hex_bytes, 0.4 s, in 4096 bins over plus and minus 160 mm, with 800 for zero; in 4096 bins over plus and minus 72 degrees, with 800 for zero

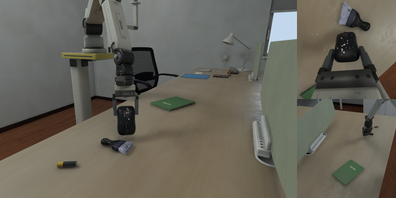R -77 229 633, 4 95 -31, -99 1 -12, 63. Camera 1071, 0 28 96, 100 -1 0

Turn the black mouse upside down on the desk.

7D88557E588981566C169
